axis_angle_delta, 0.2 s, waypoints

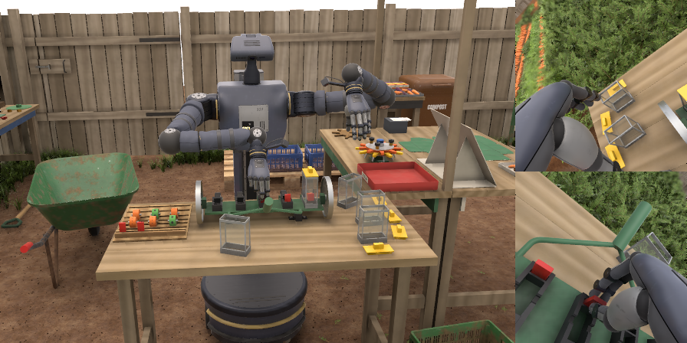R 495 -1 99, 0 1 -100, 100 -3 0, 2, tips 15 38 124, 24 55 125, 6 55 125, -10 42 56, -22 42 51. L 466 321 315, 0 0 -100, -100 4 0, 96, tips 15 12 123, 21 -106 124, 4 -106 125, -13 -107 122, -28 -104 102. Base. Camera 2091 -179 750, -94 9 -33, 10 99 -1

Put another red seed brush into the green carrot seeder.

right position: 0.0 0.0 -0.1; rotation: 0.62 -0.77 0.11 0.1; gripper: 0.0; thumb: 0.1 0.9 -0.2; index: -0.1 -0.5 -0.2; middle: 0.0 -0.4 -0.2; ring: 0.0 0.0 0.0; little: 0.1 0.0 0.0
base: 0.0 0.0 0.0
